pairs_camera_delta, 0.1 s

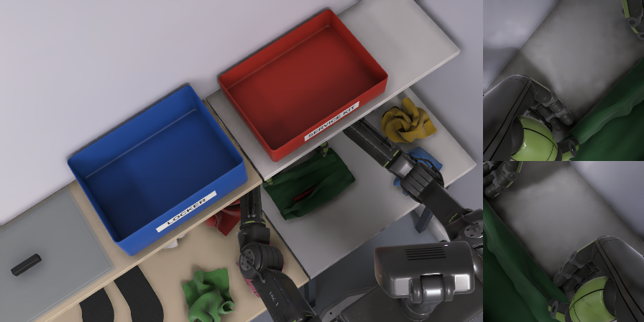R 234 -29 2047, 28 69 67, -66 -37 65, 16, tips 15 31 124, 21 62 125, 4 62 125, -13 63 122, -28 64 109. L 83 49 2035, 34 66 67, 14 67 -73, 16, tips 15 -31 124, 21 -62 125, 4 -62 125, -13 -63 122, -27 -65 109. Base. Camera 1932, -10 -37 -92

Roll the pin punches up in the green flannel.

R: position x=+0 y=-3 z=-4 rotation rx=+0.2 ry=+0.0 rz=+0.3 thumb thumb_x=+0 thumb_y=-1 thumb_z=+0 index index_x=+0 index_y=+0 index_z=+0 middle middle_x=+0 middle_y=+1 middle_z=+0 ring ring_x=+0 ring_y=+0 ring_z=+0 little little_x=+0 little_y=+0 little_z=+0 | L: position x=-1 y=-2 z=-4 rotation rx=+0.4 ry=-0.3 rz=-0.2 grip=+1 thumb thumb_x=+0 thumb_y=+1 thumb_z=+0 index index_x=+0 index_y=+0 index_z=+0 middle middle_x=+0 middle_y=-1 middle_z=+0 ring ring_x=+0 ring_y=+1 ring_z=+0 little little_x=+0 little_y=+0 little_z=+0 | base forward=+0 left=+0 turn_left=+0.0
